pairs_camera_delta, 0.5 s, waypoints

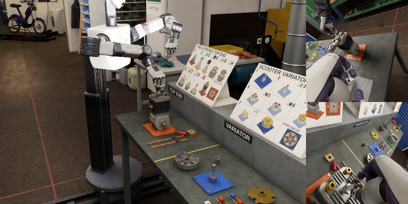R 34 -70 1665, 0 93 37, 70 26 -66, 0, tips 12 38 124, 18 57 126, 7 45 63, -10 43 56, -22 42 51. L 108 -294 2029, 0 93 37, 36 -34 87, 15, tips 17 -26 106, 17 -68 107, 7 -43 74, -10 -40 66, -22 -40 59. Base. Camera 787, -1 -93 -36

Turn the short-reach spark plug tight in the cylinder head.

R: position x=+4 y=-2 z=+3 rotation rx=+0.0 ry=+66.7 rz=+26.0 grip=+1 thumb thumb_x=+12 thumb_y=+18 thumb_z=-7 index index_x=+1 index_y=-15 index_z=-6 middle middle_x=+0 middle_y=+0 middle_z=+0 ring ring_x=+0 ring_y=+0 ring_z=+0 little little_x=+1 little_y=-1 little_z=+1 | L: position x=+2 y=+0 z=+2 rotation rx=-0.1 ry=+0.0 rz=+0.1 grip=-1 thumb thumb_x=+0 thumb_y=+0 thumb_z=+0 index index_x=+0 index_y=+0 index_z=+0 middle middle_x=+0 middle_y=+0 middle_z=+0 ring ring_x=+0 ring_y=+0 ring_z=+0 little little_x=+0 little_y=+0 little_z=+0 | base forward=+0 left=+0 turn_left=+0.0
